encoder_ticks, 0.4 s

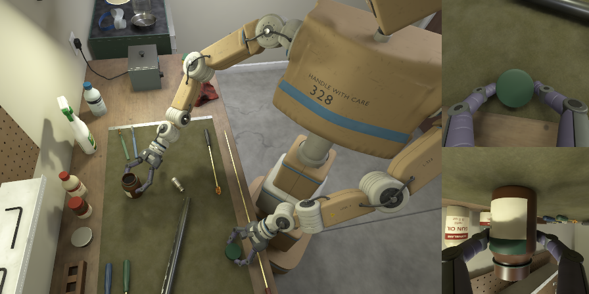R joints 26 53 -66 63 21 -4 -16, 541 -500 61, 91 -2 -40, 2 100 0, 54, tips 0 -39 146, 0 32 146. L joints 48 -11 -71 38 -19 -31 147, 513 -69 14, 50 -36 -79, -58 -81 0, 48, tips 0 32 146, 0 -33 147. Torso joints 690. Camera 744 -20 918, -51 -29 -81, -55 83 5
2341,2646,1298,2768,2284,2006,1870,54,0,-39,146,0,32,146,2589,1922,1235,2479,1829,1696,3722,48,0,32,146,0,-33,147,690

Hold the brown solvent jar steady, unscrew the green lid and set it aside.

2341,2646,1298,2768,2283,2005,1870,74,0,-50,146,0,47,146,2589,1919,1235,2472,1829,1700,3721,66,0,44,146,0,-44,147,689
